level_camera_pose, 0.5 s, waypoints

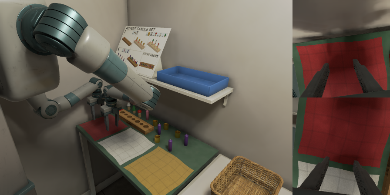R -225 655 1004, -6 100 6, 73 0 68, 61. L -348 656 1139, -6 100 6, 73 1 68, 61. Base. Camera 705, 0 41 91, 100 0 0
R444664501494600506573500568061 L413664535494600506573501568061 B500500500

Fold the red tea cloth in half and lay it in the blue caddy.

R438671506494600506573500568061 L409672538494600506574500568061
